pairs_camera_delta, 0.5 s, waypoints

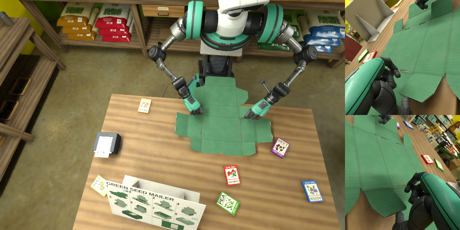R 140 -24 1063, 12 49 86, 67 60 -44, 28, tips 15 17 107, 16 77 108, 6 43 74, -10 40 66, -21 39 60. L 466 1 1038, -7 48 87, 80 -49 34, 28, tips 16 -16 107, 16 -76 108, 6 -43 74, -10 -40 66, -21 -39 60. Base. Camera 1778, -4 -41 -91

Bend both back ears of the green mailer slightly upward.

R: position x=+24 y=-13 z=-28 rotation rx=+0.0 ry=+0.6 rz=+0.5 grip=-2 thumb thumb_x=+6 thumb_y=+2 thumb_z=-2 index index_x=+0 index_y=+0 index_z=+0 middle middle_x=+0 middle_y=+0 middle_z=+0 ring ring_x=+0 ring_y=+0 ring_z=+0 little little_x=+1 little_y=+0 little_z=+0 | L: position x=-26 y=-16 z=-24 rotation rx=+0.1 ry=-0.6 rz=-0.5 grip=-3 thumb thumb_x=+6 thumb_y=-2 thumb_z=-2 index index_x=+0 index_y=+0 index_z=+0 middle middle_x=+0 middle_y=+0 middle_z=+0 ring ring_x=+0 ring_y=+0 ring_z=+0 little little_x=+1 little_y=+0 little_z=+0 | base forward=+0 left=+0 turn_left=+0.0
